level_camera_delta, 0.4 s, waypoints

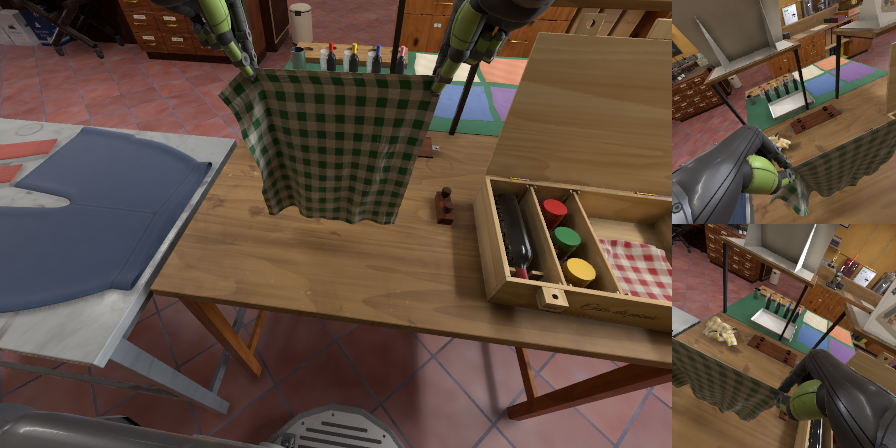R 135 177 392, -24 97 3, 16 1 99, 0, tips 15 40 124, 17 50 125, 7 45 63, -10 43 56, -22 42 51. L -122 174 430, 31 95 -5, -14 0 -99, 0, tips 17 -40 125, 17 -53 126, 6 -44 72, -10 -41 64, -22 -39 58. Base. Head 8 50. Camera 529, 0 77 64, 100 0 0

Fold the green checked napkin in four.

R503500500500500500500t503520492i504482492m500500501r500500500l500500500 L490499501500500500500t498494498i500506498m500500500r500500500l500500500 B500500500 E500500
